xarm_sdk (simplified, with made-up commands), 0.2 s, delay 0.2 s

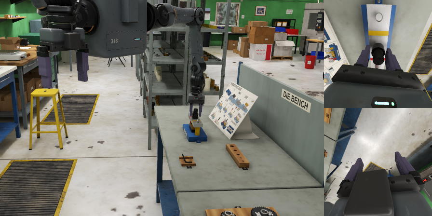R 353 -497 561, 0 0 -100, 0 -100 0, 94. L 60 626 133, 0 0 -100, -83 -55 0, 44. Base. Camera 1008 -969 730, -58 76 -29, 79 61 3
right.set_servo_cartesian([353.4, -497.3, 560.7, -180.0, 0.0, 0.0])
right.set_gripper_position(850)
left.set_servo_cartesian([60.1, 625.7, 132.9, 179.9, 0.0, -56.4])
left.set_gripper_position(401)
base.move(0.0, 0.0, 0.0)

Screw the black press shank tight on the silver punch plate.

left.set_servo_cartesian([60.3, 624.4, 132.9, 179.9, 0.0, -5.6])
base.move(0.0, 0.1, 0.0)
